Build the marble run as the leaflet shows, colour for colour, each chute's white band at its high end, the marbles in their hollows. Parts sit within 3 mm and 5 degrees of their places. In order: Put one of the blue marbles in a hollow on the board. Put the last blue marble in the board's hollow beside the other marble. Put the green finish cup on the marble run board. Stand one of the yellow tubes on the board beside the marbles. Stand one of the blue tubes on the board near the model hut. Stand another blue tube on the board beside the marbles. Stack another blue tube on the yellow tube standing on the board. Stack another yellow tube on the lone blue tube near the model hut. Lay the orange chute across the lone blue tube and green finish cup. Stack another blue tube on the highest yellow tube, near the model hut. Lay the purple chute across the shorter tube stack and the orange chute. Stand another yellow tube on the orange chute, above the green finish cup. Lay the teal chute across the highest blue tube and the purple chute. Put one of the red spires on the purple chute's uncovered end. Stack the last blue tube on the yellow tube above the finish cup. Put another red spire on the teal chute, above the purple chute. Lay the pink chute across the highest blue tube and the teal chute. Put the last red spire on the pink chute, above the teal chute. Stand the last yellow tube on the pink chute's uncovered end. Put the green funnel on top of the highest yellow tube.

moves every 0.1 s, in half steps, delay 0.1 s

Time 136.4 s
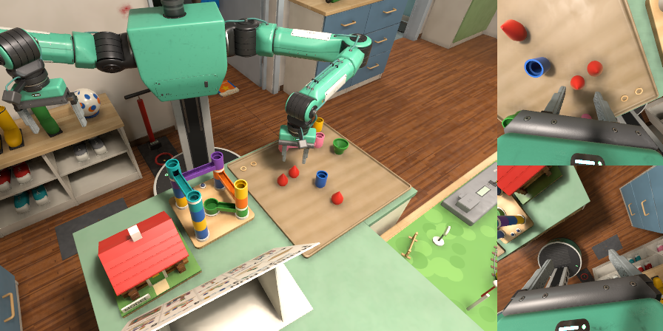C546 R367627414500600500402500478110e290587464 L533683435500600500402500519056e588621510

hold
L500498500
hold
L500502500
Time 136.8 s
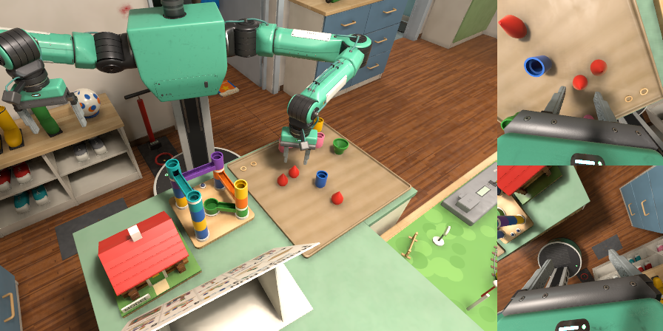C546 R367627414500600500402500478110e290587464 L533684435500600500402500519056e588622510

L500518500
L500536500
L500554500
L500560500
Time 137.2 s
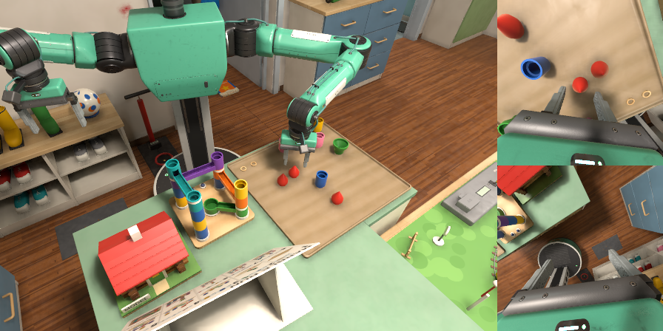C546 R367627414500600500402500478110e290587464 L533690435500600500402500519056e588624509

L500544503
L500522503497500500470
L498508501
L500502503500500500500
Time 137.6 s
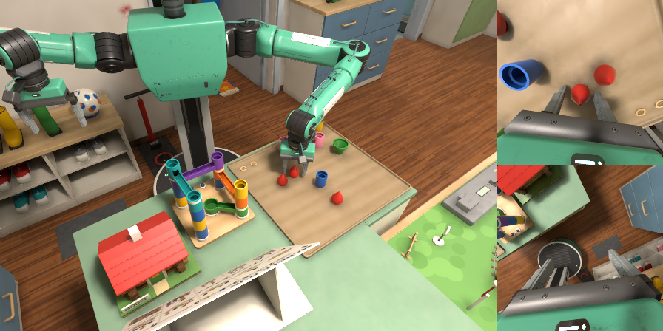C546 R367627414500600500402500478110e290587464 L533698435500600500402500519048e588627509

hold
hold
L500500500
hold
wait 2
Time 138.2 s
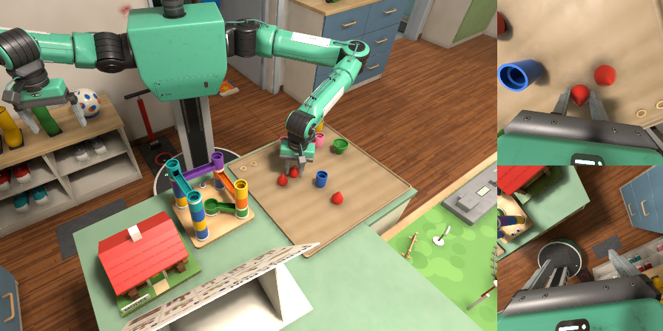C546 R367627414500600500402500478110e290587464 L533698435500600500402500519036e588627509

L500480503
L496456501
Re503496498 L480426497500506500500e498472487
L460408493500512500500e493464470
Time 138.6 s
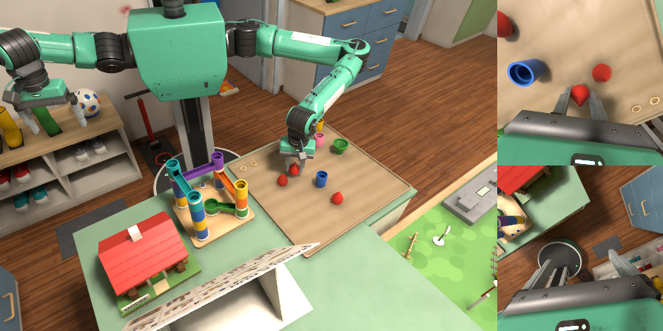C546 R367627414500600500402500478110e290587464 L532690434500600500402500521036e588624508

L438408487500516500500
L422420483500518500500
L411430482500520500500
L407436483500522500500
